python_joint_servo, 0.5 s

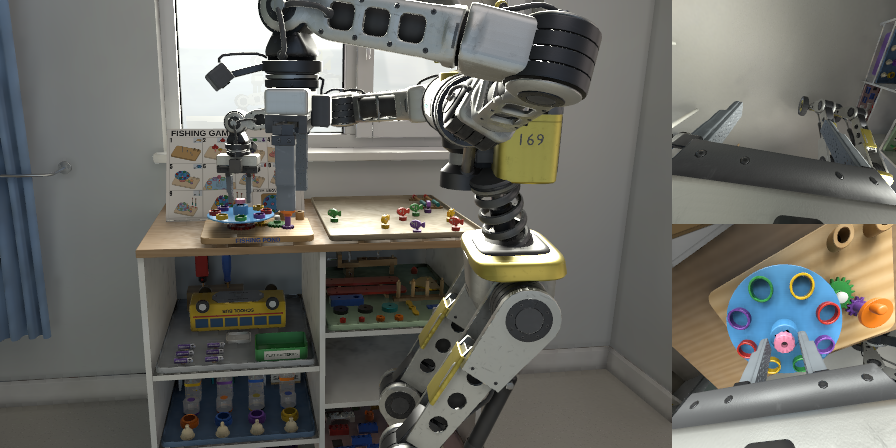R joints 83 39 -91 38 -90 83 90, 577 -417 863, 0 0 -100, -100 1 0, 39. L joints 30 105 -16 108 108 -100 13, 309 466 1060, 0 0 -100, 0 -100 0, 110. Torso joints 386. Base. Camera 214 1172 1197, 6 -97 -24, -100 -6 1
right.servo_j([1.446, 0.676, -1.581, 0.665, -1.563, 1.444, 1.573])
right.gripper.move(0.039)
left.servo_j([0.523, 1.841, -0.275, 1.877, 1.877, -1.744, 0.227])
left.gripper.move(0.110)
torso.move(0.386)
base.move(0.000, 0.000, 0.000)

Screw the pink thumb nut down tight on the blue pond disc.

right.servo_j([1.443, 0.683, -1.572, 0.680, -1.575, 1.442, 0.488])
